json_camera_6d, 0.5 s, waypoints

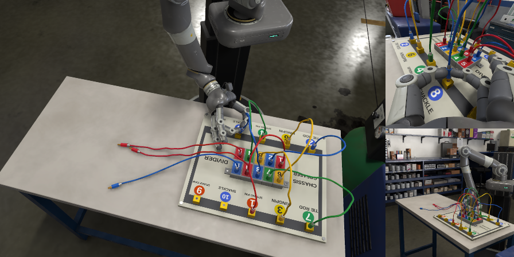R 173 6 1034, 53 82 -22, -81 43 -39, 4, tips 0 -16 158, 30 95 177, 0 11 160, -30 95 176. Base. Camera 919, 0 -56 -83
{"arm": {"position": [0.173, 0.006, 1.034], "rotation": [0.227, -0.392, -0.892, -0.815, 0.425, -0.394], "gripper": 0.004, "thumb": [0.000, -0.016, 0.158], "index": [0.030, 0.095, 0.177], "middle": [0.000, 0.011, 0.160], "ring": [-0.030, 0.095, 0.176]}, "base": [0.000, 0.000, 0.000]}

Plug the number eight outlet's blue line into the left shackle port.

{"arm": {"position": [0.166, 0.005, 1.041], "rotation": [0.227, -0.390, -0.892, -0.815, 0.426, -0.394], "gripper": 0.000, "thumb": [0.000, -0.001, 0.149], "index": [0.030, 0.095, 0.177], "middle": [0.000, -0.015, 0.141], "ring": [-0.030, 0.095, 0.176]}, "base": [0.000, 0.000, 0.001]}
